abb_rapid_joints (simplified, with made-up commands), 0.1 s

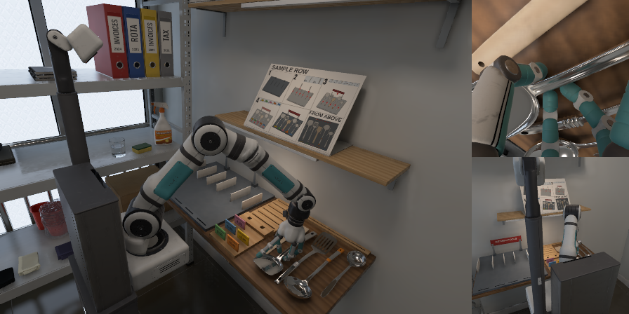R joints 34 30 101 -1 58 56, 480 -285 6, -13 7 -99, 0 -100 -7, 23, tips 0 -19 147, 113 -37 129, 12 16 147, -11 16 147, -112 -37 130. Torso joints 609. Base. Camera -200 -707 748, 62 67 -41, 75 -66 6
MoveAbsJ [33.9,29.9,100.6,-0.8,57.7,56.5], v10, fine, tool0;
g_MoveTo 22.8;
Set_thumb [0.0,-19.1,146.7];
Set_index [112.6,-36.5,128.9];
Set_middle [11.5,16.0,146.7];
Set_ring [-11.5,15.6,147.1];
Set_little [-112.4,-36.7,129.5];
Set_torso [608.6];
Set_base [0.0,0.0,0.0];

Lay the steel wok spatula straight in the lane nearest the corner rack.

g_MoveTo 2.5;
Set_thumb [0.0,-14.1,146.7];
Set_index [111.9,-36.6,129.6];
Set_middle [8.5,12.0,146.7];
Set_ring [-7.5,10.6,147.1];
Set_little [-113.0,-36.9,129.0];
Set_base [0.1,-0.1,0.0];
